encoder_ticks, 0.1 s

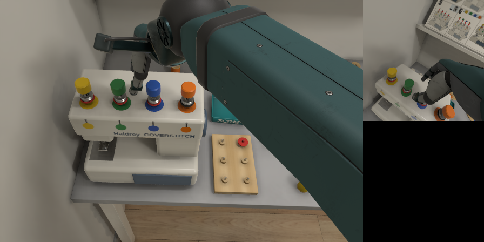R joints 16 8 93 39 31, 620 -131 313, 21 26 -94, 76 -65 -1, 25, tips 15 19 125, 15 74 126, 6 44 74. Torso joints 470. Base. Camera 317 71 687, 38 -43 -82, -71 -71 4
2233,2138,3102,2492,2401,25,15,19,125,15,74,126,6,44,74,470,0,0,2048

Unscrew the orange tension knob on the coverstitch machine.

2270,2135,3084,2566,2340,25,15,19,125,15,74,126,6,44,74,470,0,0,2048
